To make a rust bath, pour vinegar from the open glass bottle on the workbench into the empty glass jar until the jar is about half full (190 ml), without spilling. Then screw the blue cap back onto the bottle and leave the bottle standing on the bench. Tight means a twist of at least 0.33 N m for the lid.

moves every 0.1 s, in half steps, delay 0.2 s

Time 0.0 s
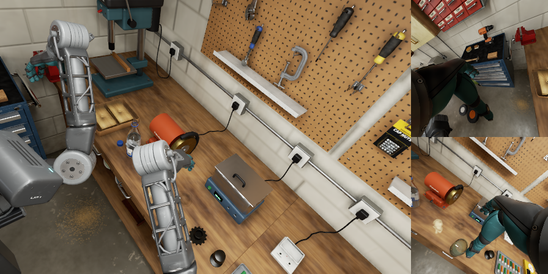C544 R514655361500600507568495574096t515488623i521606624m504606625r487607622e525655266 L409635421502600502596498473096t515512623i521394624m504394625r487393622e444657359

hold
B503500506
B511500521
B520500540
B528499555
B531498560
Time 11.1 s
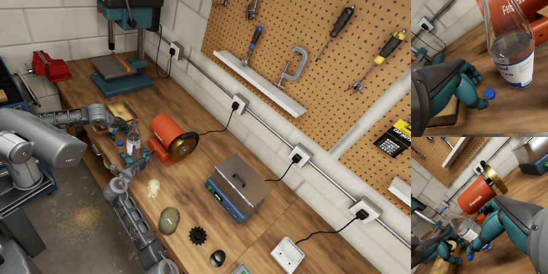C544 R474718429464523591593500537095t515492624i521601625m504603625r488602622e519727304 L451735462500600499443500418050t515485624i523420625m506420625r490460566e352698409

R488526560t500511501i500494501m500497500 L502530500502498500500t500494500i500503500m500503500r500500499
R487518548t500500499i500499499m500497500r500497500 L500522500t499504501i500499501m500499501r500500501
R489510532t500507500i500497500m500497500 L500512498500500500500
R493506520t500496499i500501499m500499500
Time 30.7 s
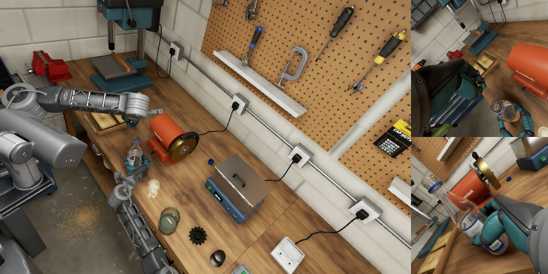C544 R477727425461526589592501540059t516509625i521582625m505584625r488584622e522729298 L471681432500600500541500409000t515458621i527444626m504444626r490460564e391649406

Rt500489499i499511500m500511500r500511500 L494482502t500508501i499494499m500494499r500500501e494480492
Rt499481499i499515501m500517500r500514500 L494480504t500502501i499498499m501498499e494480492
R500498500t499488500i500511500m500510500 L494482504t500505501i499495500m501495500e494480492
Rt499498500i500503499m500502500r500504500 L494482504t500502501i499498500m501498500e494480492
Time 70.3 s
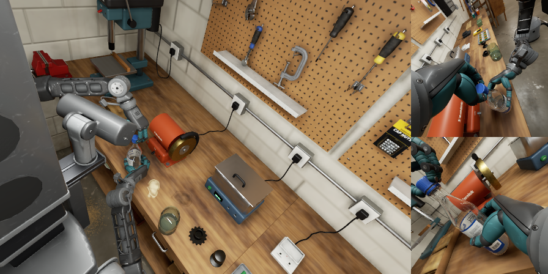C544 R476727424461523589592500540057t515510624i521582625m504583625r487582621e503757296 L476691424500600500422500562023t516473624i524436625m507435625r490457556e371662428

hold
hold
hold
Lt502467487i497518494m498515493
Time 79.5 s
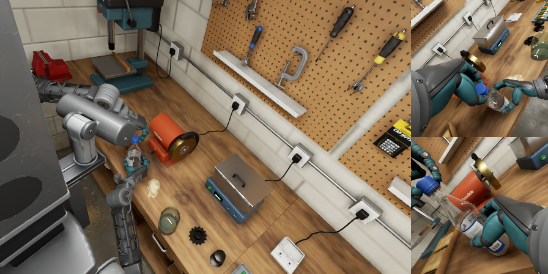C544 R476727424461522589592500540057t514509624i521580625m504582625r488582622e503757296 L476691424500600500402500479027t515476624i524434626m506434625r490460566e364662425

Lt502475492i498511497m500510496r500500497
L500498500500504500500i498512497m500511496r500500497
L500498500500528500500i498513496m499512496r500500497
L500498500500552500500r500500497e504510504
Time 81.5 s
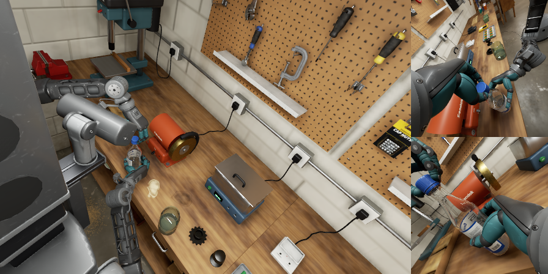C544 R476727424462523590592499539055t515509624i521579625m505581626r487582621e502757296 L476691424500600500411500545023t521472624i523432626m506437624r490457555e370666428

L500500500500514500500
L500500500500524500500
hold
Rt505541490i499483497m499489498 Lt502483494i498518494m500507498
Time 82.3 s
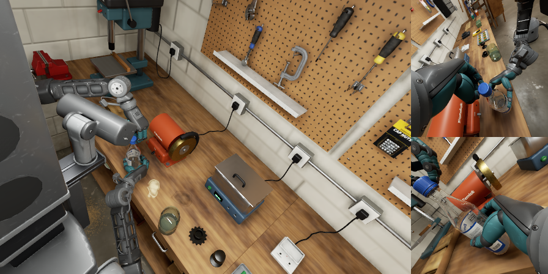C544 R476727424461522589592499540055t513509624i521578625m505581626r488582621e503757296 L476691424500600500417500555002t505458619i524437625m506446622r490457555e372667429

Lt511491498i498512497m500502500r500500501
R506504500 Lt509505502i499501499m501491502r500501505
Rt507541490 L496500500t507521504i500489500m501481503r500502508
Lt506527504i501485500m500477503r500500507
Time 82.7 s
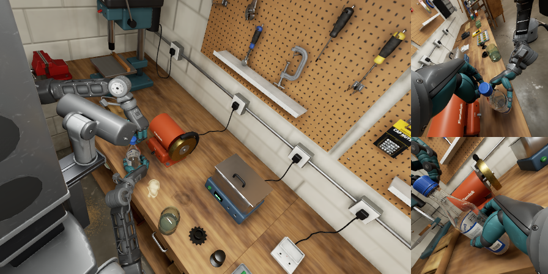C544 R476727424461523589592499540055t513509624i521578625m505581626r488582621e503757296 L476691424500600500417501556002t506458620i524436626m506445623r490457556e373667429

Lt508528503i500486500m500484501r500501505
Rt505540490i500481496m500488497r501494500 Lt505514501r500501503
Lt502503500
hold
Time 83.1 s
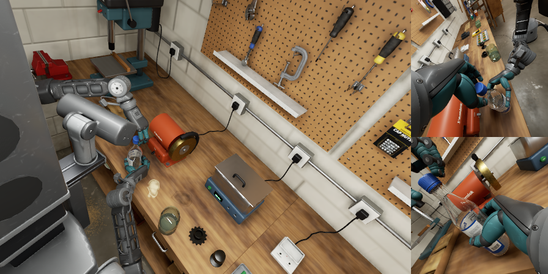C544 R477727424461523589592499540055t516510624i520580625m504581626r487582621e503757296 L476691423500600500417500556050t515486624i524421626m506422625r490459565e372667429

Lt499498500
hold
Rt501521497i499490499m500494499r500497500
Rt501500500i500499500m500499500r500499500 Lt500499500
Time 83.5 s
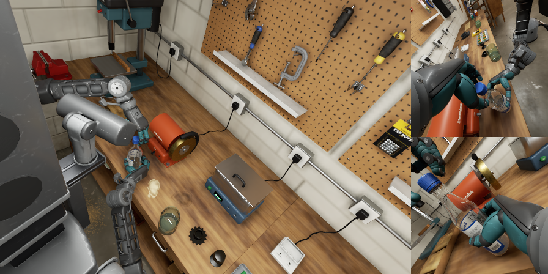C544 R477727424461523589592500540055t517510624i521580625m504581626r488582622e503757296 L476691424500600500417500555051t515487624i524420625m506421625r490460566e372667429

Rt500498500i500502500m500502500r500502500
Rt501497500i500504500m500504500r500504500
Rt500492500i500510500m500510500r500511500
Rt500483499i500517500m500518499r500518500
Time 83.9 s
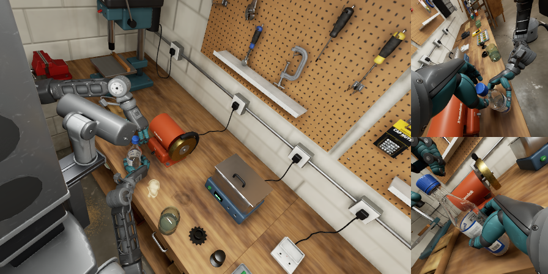C544 R476727424461523589592500540061t516507624i521582625m504584626r488584622e503757296 L476691424500600500417500555051t515486624i524420625m506421625r490460566e372667429

Rt499488500i500514500m500513499r500512500
Rt499495500
hold
hold
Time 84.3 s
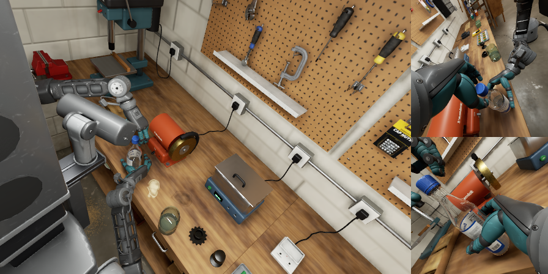C544 R476727424461523589592500540092t516492624i521599626m504600625r488600622e503757296 L476691424500600500417500555051t515486624i524420625m506421625r490460566e372667429

Rt500501500 L500494500t500501500i500499500m500499500
L500484500
R502498496 L496470500t500503500i500497500m500496500
R504494486 L490456500t500503500m500497500e498480496
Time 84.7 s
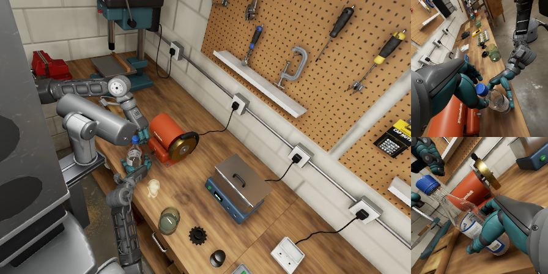C544 R476727424461523589592500540091t515494624i521599626m504600625r488600622e503757296 L476690424500600500417500555051t515486624i524420625m506420625r490460566e372667429

R511486468r500501500 L474446499t500505500i500495500m500495500
R518480448 L454442497
R522470435496502498500t499499500i500501500e523504461 L434442494t500505500i500495500m500495500
R524462427492504496500e543498475 L422446494
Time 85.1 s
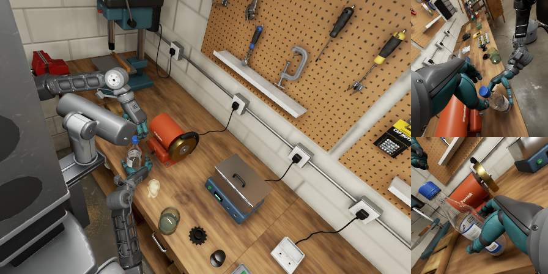C544 R478725420461523589592500540090t516494624i521599626m504600625r488600622e504758294 L472681424500600500417500555060t515490624i524415625m506416625r490460566e372663428

R524454429486506494500e550492497 L426454496t500504500i500497500m500497500
R524450433480508491500e534492515 L442466496
R518454446478506491500 L464478497
R509466462482504493500e505492530 L484490500
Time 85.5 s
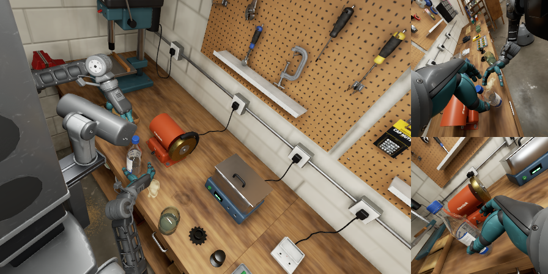C544 R483718405465530589593500537092t515493624i521600625m504600625r488601622e511758288 L458671423500600500416500555069t515495624i524411625m506411625r490460566e362663425

R505480478488504496500e511492526
hold
R500498498
hold
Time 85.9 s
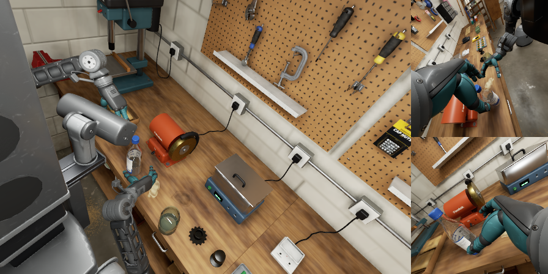C544 R485712398469541586594500533092t515493624i521600625m504600625r488601622e513756293 L455669423500600500417500555070t515496624i524411625m506411625r490460566e359663423

hold
hold
hold
hold
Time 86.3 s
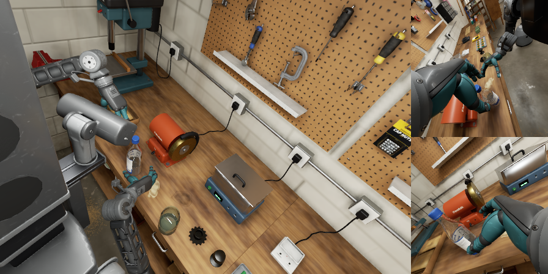C544 R485712398469541586594500533092t515493624i521600625m504600625r488601622e514756294 L455669423500600500417500555070t515496624i524411625m506411625r490460566e359663424

hold
hold
hold
hold
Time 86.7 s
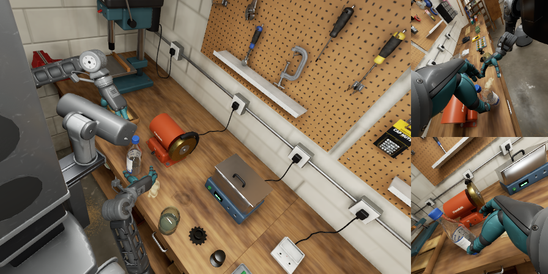C544 R485712398469541586594500533092t515493624i521600625m504600625r488601622e514756294 L455669423500600500417500555070t515496624i524411625m506411625r490460566e359663424

hold
hold
hold
hold
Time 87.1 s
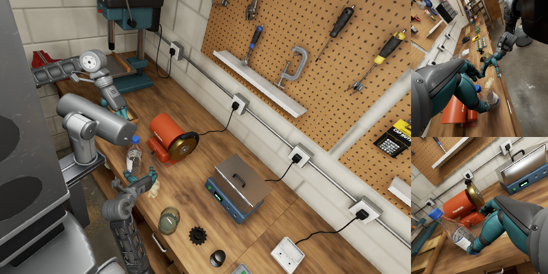C544 R485712398469541586594500533092t515493624i521600625m504600625r488601622e514756294 L455669423500600500417500555070t515496624i524411625m506411625r490460566e359663424

hold
hold
hold
hold
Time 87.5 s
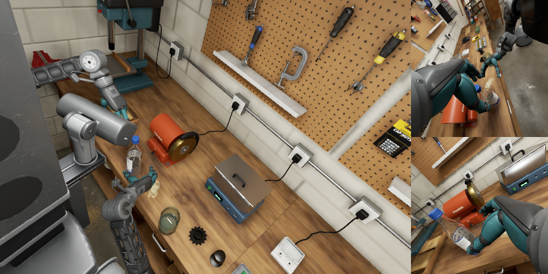C544 R485712398469541586594500533092t515493624i521600625m504600625r488601622e514756294 L455669423500600500417500555070t515496624i524411625m506411625r490460566e359663424

done
